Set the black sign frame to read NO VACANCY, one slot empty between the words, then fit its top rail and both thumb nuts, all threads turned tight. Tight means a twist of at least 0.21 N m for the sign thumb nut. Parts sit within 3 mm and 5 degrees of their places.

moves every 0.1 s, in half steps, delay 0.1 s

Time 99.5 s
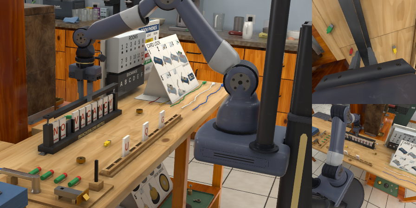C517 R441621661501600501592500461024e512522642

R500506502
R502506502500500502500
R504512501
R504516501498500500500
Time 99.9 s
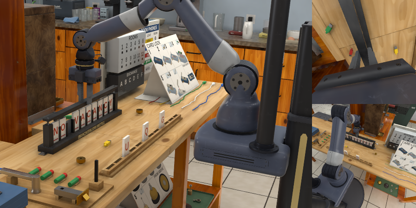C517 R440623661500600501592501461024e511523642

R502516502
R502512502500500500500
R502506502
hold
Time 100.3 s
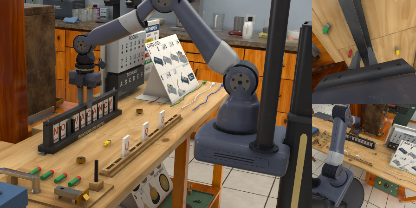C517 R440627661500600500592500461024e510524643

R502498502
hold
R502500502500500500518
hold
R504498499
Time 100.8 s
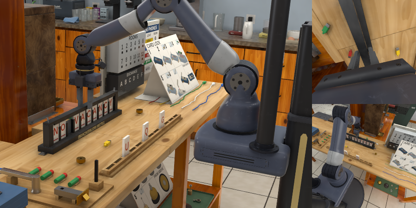C517 R440627661500600500592500461038e510525643

hold
hold
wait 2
R502486500
R502470502
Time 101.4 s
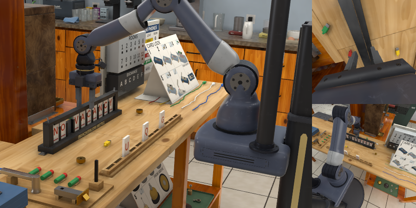C517 R441627661500600500592500461042e510524643

R503454504
R507444507
R523450526
R542466549
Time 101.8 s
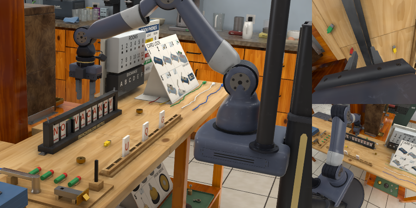C517 R441616662500600500592500461042e515520643

R555482567
R563492575500496500500
R568500581500494500500
R569502583500496500500
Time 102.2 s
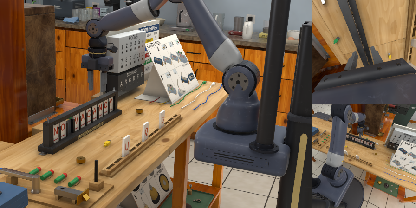C517 R454613677500600500593500463042e523515649

R566500581500496500500
R566500579
R566500581502498500500
R566502581502496500500
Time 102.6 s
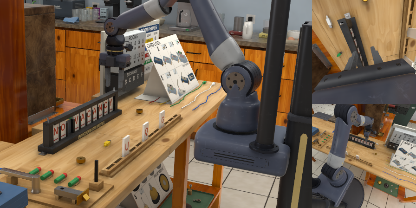C517 R468614695499600500594500465042e530513656

R566502579
R566504577500496500500
R563516575500496500500
R556534569500494500500
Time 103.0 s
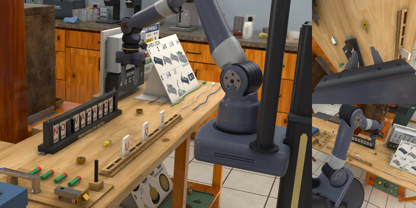C517 R483615712499600500595501468042e536513664

R540560547502488500500
R523580526502482500500
R510588510502482500500
R505582503502486500500
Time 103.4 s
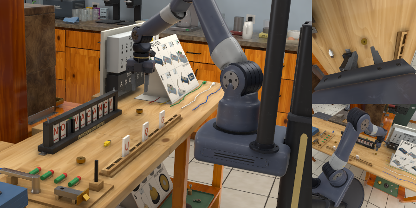C517 R490630721499600500598501478042e533520673

R502562498500492500500
R500538498
R500516498
hold
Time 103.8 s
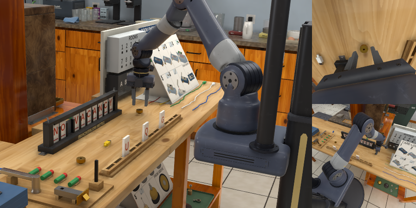C517 R490642722500600500599500483042e530525677

hold
R502498500
hold
R502498500
R502498498
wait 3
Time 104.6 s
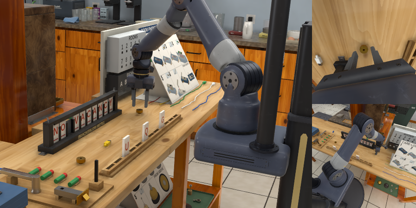C517 R490642721499600500599500483042e530525676

R502514498
R502530498
R500530500
R500520500
R502510500
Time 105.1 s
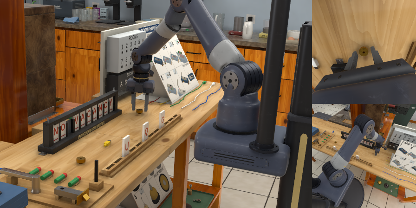C517 R490647721500600500599500483042e528528678

hold
hold
R502498500500500500460
R502498500500500500460
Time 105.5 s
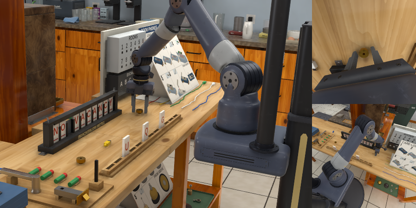C517 R490648721500600500598500483042e528528679

R500498498500500500463
hold
R502500500
hold
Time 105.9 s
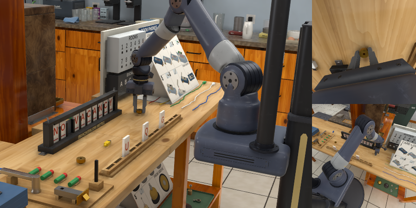C517 R490648721500600500599500483026e528528679

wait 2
R502486500
R502466500500498500500
R500438498500490500500
R500414498500480500500
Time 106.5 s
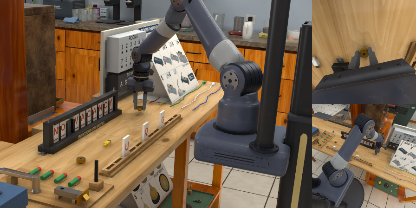C517 R490641721500600500599500486026e530524676

R502398500500468500500
R500396498500460500500
R483406495500452500500
R463424489500448500500
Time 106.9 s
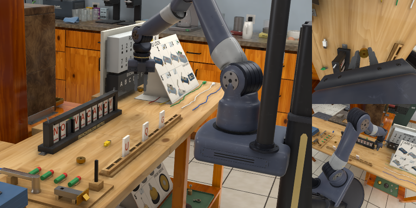C517 R489619721500600500599500516026e536515668

R435452482500444500500
R410474476500440502500
R404496476500448500500
R416510477500460500500
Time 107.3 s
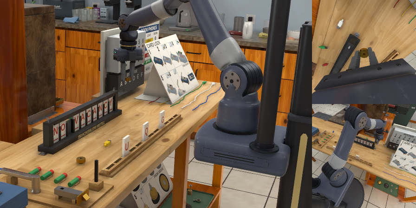C517 R471613716500600500584500555026e528519666

R446520484500476502500
R476524492
R493516497
hold
